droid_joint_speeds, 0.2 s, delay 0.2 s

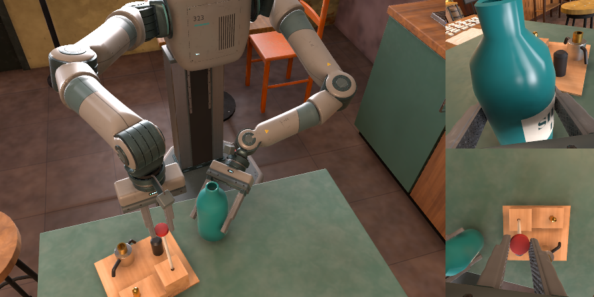R joints 107 36 -104 55 -76 93 -162, 760 -384 255, 1 3 -100, 0 -100 -3, 30. L joints 72 9 -98 95 10 -39 72, 666 -237 68, 57 -70 -43, -78 -63 0, 87. Torso joints 672. Camera 1260 -450 998, -65 28 -71, 39 92 1

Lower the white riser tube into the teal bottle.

[0.25, -0.09, 0.09, 0.11, 0.09, 0.30, 0.11, 0.78, 0.00, 0.00, 0.00, 0.00, 0.00, 0.00, 0.00, 0.39, 0.000]
